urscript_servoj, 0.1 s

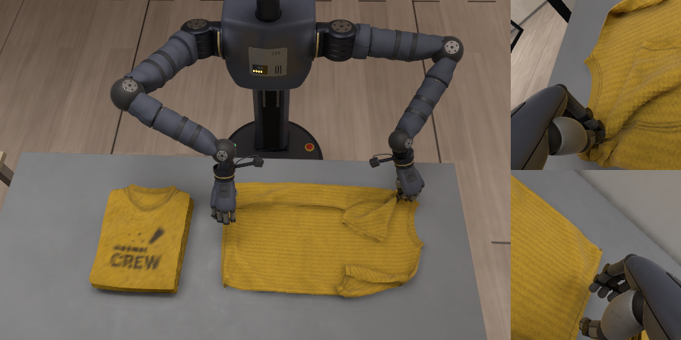R joints 105 31 -118 108 -124 61 -90, 564 -98 913, 0 0 -100, 100 0 0, 36, tips 15 21 125, 21 72 125, 4 72 126, -12 72 122, -28 74 109. L joints 99 87 -125 117 37 -54 82, 454 456 828, 0 0 -100, -88 -48 0, 0, tips 11 -45 124, 21 -47 124, 2 -51 127, -13 -47 121, -28 -49 109. Torso joints 656. Base. Camera 1099 54 2179, -48 -6 -88, -5 100 -4
servoj([1.8382, 0.5471, -2.0569, 1.8873, -2.1584, 1.0710, -1.5669]) # right
rq_move(161) # right
set_thumb([0.015, 0.021, 0.125]) # right
set_index([0.021, 0.072, 0.125]) # right
set_middle([0.004, 0.072, 0.126]) # right
set_ring([-0.012, 0.072, 0.122]) # right
set_little([-0.028, 0.074, 0.109]) # right
servoj([1.7262, 1.5156, -2.1841, 2.0390, 0.6533, -0.9439, 1.4241]) # left
rq_move(255) # left
set_thumb([0.011, -0.045, 0.124]) # left
set_index([0.021, -0.047, 0.124]) # left
set_middle([0.002, -0.051, 0.127]) # left
set_ring([-0.013, -0.047, 0.121]) # left
set_little([-0.028, -0.049, 0.109]) # left
set_torso([0.656])
set_base([0.000, 0.000, 0.0000])

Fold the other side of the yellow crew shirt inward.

rq_move(159) # right
set_thumb([0.015, 0.021, 0.124]) # right
set_middle([0.004, 0.072, 0.125]) # right
set_ring([-0.013, 0.072, 0.122]) # right
servoj([1.7264, 1.5157, -2.1829, 2.0373, 0.6545, -0.9433, 1.4198]) # left
set_thumb([0.018, -0.074, 0.111]) # left
set_index([0.019, -0.034, 0.118]) # left
set_middle([0.005, -0.040, 0.121]) # left
set_ring([-0.013, -0.049, 0.122]) # left
set_little([-0.028, -0.051, 0.109]) # left
